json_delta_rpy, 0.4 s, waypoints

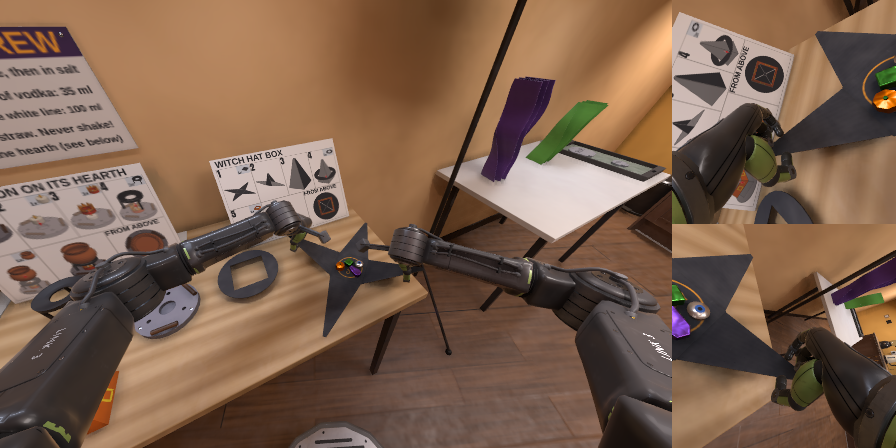R 485 -228 55, -10 -21 -97, 92 -38 -1, 15, tips 17 25 107, 17 67 108, 6 44 65, -10 43 58, -22 41 53. L 612 87 55, 8 21 -97, -93 36 0, 16, tips 16 -25 107, 17 -66 108, 6 -45 65, -10 -42 58, -21 -41 53. Base. Head -3 41. Camera 108 -5 576, 75 -4 -66, -5 -100 0

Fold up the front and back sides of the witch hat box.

{"right": {"position": {"x": -1.6, "y": -16.0, "z": -1.1}, "rotation": {"roll": 0.0, "pitch": -0.1, "yaw": 0.0}, "grip": 0.01, "thumb": {"thumb_x": 0.7, "thumb_y": 2.6, "thumb_z": -1.1}, "index": {"index_x": 0.9, "index_y": -4.7, "index_z": -1.7}, "middle": {"middle_x": 0.0, "middle_y": 0.0, "middle_z": -0.1}, "ring": {"ring_x": 0.0, "ring_y": 0.1, "ring_z": -0.2}, "little": {"little_x": 0.3, "little_y": 0.1, "little_z": 0.1}}, "left": {"position": {"x": -2.3, "y": -18.6, "z": -0.6}, "rotation": {"roll": -0.2, "pitch": 0.1, "yaw": -0.1}, "grip": 0.00, "thumb": {"thumb_x": 0.5, "thumb_y": -2.0, "thumb_z": -1.8}, "index": {"index_x": 1.0, "index_y": 5.3, "index_z": -2.1}, "middle": {"middle_x": 0.0, "middle_y": 0.0, "middle_z": -0.1}, "ring": {"ring_x": -0.4, "ring_y": -0.2, "ring_z": -0.5}, "little": {"little_x": 0.3, "little_y": 0.0, "little_z": -0.1}}, "base": {"forward": 0.1, "left": -0.1, "turn_left": 0.0}}
